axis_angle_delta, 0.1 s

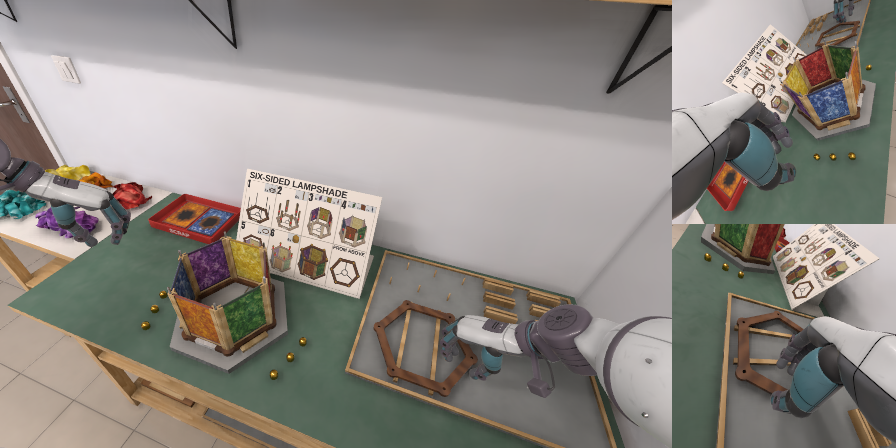R 492 -560 67, 0 1 -100, 68 73 0, 38, tips 22 29 153, 33 87 155, 9 87 155. L 586 300 230, -1 0 -100, -55 84 0, 26, tips 22 -35 153, 34 -81 155, 9 -81 154. Base. Camera 105 -287 723, 78 7 -62, 12 -99 5

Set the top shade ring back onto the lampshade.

right position: 0.0 0.0 -1.9; rotation: 0.10 0.05 -0.99 0.4; gripper: 2.8; thumb: 0.0 0.5 0.0; index: 0.0 -0.5 0.0; middle: 0.0 -0.6 0.0
left position: 0.0 0.0 0.0; gripper: 2.6; thumb: 0.0 0.0 0.0
base: 0.0 0.0 0.0
